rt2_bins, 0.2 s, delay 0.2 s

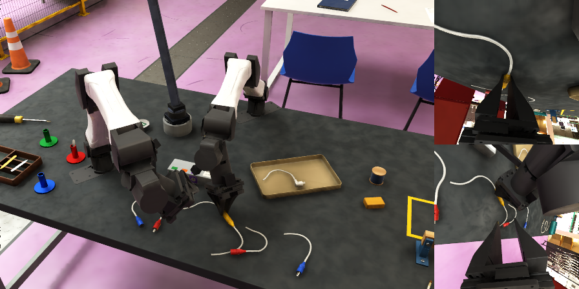R 449 -202 993, 14 69 -71, 26 67 70, 30. L 436 -98 864, 50 -6 -86, 9 100 -2, 13. Camera 1115 -555 1680, -68 44 -59, 54 84 0

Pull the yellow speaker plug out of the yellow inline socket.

0 128 128 128 129 128 129 152 128 128 138 127 128 128 246
